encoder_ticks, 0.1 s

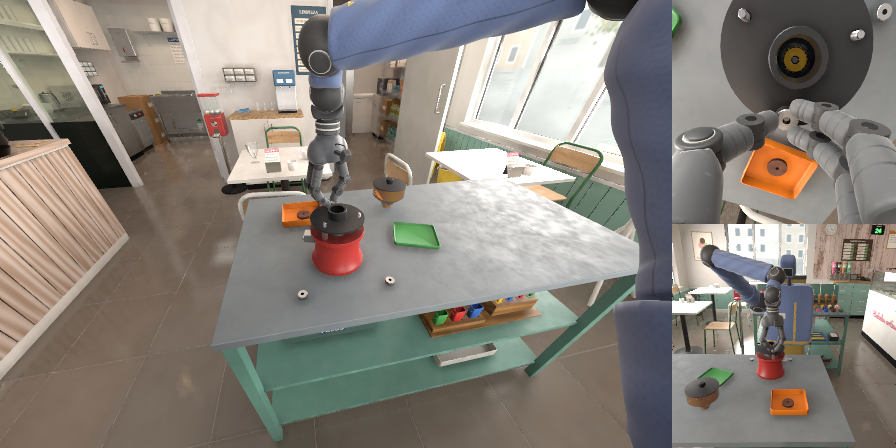R joints 132 23 -116 104 -73 35 53, 724 -64 1028, 1 0 -100, -42 91 0, 9, tips 0 -17 176, 15 15 177, -15 15 178. Torso joints 502. Camera 144 -14 1335, 82 -10 -57, -12 -99 0
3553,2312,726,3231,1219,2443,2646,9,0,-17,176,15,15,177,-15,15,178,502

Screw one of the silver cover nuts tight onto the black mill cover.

3535,2315,750,3226,1187,2437,2909,0,0,-14,175,15,14,177,-15,12,177,501
